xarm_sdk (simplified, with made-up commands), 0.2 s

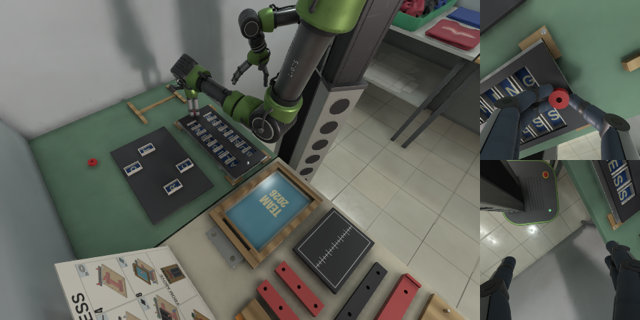R 80 -222 956, 22 0 -98, 98 0 22, 126, tips 0 -75 146, 12 74 147, -12 74 147. L 331 -147 892, 0 4 -100, -9 -99 -4, 20, tips 0 20 144, 12 -18 146, -12 -17 146. Base. Camera 299 590 1534, -14 -57 -81, -98 18 4
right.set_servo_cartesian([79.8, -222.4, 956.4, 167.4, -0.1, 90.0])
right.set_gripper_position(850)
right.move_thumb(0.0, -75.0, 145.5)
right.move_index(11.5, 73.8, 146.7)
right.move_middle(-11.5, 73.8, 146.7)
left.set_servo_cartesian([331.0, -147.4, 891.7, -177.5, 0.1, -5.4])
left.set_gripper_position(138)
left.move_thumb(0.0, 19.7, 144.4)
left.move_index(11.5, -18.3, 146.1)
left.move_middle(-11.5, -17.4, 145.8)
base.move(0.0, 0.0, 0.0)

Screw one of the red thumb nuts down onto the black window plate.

right.set_servo_cartesian([79.9, -222.2, 956.5, 167.5, 0.0, 90.0])
right.move_thumb(0.0, -74.8, 145.6)
right.move_index(11.5, 73.6, 146.8)
right.move_middle(-11.5, 73.6, 146.8)
left.set_servo_cartesian([330.1, -147.4, 891.0, -178.1, 0.1, -42.9])
left.set_gripper_position(37)
left.move_thumb(0.0, 8.6, 141.2)
left.move_index(11.5, -9.9, 143.6)
left.move_middle(-11.5, -10.0, 143.9)
base.move(0.0, 0.2, 0.0)
